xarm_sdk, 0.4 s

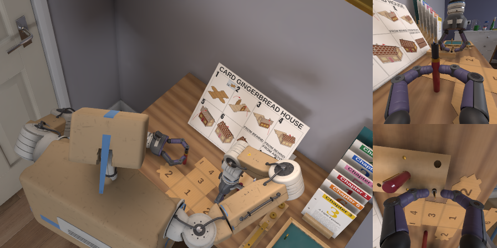R 340 -264 29, 0 0 -100, -99 15 0, 20, tips 0 -19 130, 0 18 130. L 400 -74 64, 12 -99 -3, -99 -12 0, 8, tips 0 14 129, 0 -11 130. Base. Camera -429 -382 1628, 51 20 -84, 47 -88 8
right.set_servo_cartesian([339.9, -264.5, 28.9, 180.0, 0.2, -98.6])
right.set_gripper_position(137)
right.move_thumb(0.0, -18.8, 129.6)
right.move_index(0.0, 18.2, 130.2)
left.set_servo_cartesian([399.8, -73.9, 64.4, -177.7, -88.2, -85.6])
left.set_gripper_position(57)
left.move_thumb(0.0, 14.4, 129.4)
left.move_index(0.0, -10.6, 129.8)
base.move(0.0, 0.0, 0.0)

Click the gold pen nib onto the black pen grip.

right.set_servo_cartesian([339.6, -265.3, 29.8, 180.0, 0.2, -98.6])
right.set_gripper_position(42)
right.move_thumb(0.0, -11.7, 129.7)
right.move_index(0.0, 10.3, 130.3)
left.set_servo_cartesian([399.7, -73.7, 63.3, -180.0, -88.2, -83.3])
left.set_gripper_position(0)
left.move_thumb(0.0, 2.3, 123.1)
left.move_index(0.0, 11.2, 112.9)
base.move(0.1, 0.1, 0.0)
